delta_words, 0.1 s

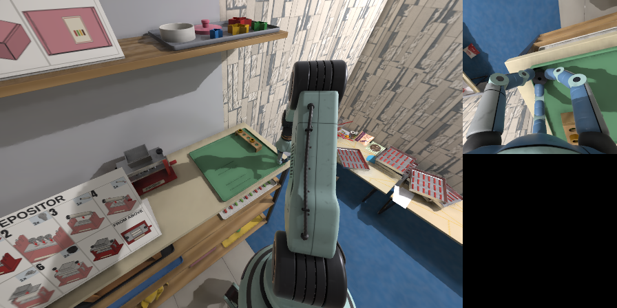R 267 665 590, 6 100 -2, -98 6 17, 20, tips 0 -18 146, 15 9 146, -17 9 146. Base. Camera 1543, 0 73 69, 100 0 0

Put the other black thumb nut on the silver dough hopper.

R up 4 close 15t500512494i484491491m517491491
